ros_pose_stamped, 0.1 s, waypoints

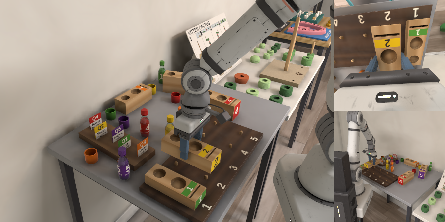R 437 -35 880, 1 0 -100, 52 86 0, 58. Base. Camera 471 610 1417, 5 -84 -54, -100 -6 1
pose: {position: {x: 0.4374, y: -0.0350, z: 0.8801}, orientation: {x: 0.268, y: 0.963, z: -0.001, w: 0.005}}
gripper: {position: 0.0579}
base: {forward: 0.0000, left: 0.0000, turn_left: 0.000}

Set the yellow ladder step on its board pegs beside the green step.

pose: {position: {x: 0.4343, y: -0.0289, z: 0.8517}, orientation: {x: 0.268, y: 0.963, z: 0.001, w: 0.003}}
gripper: {position: 0.0499}
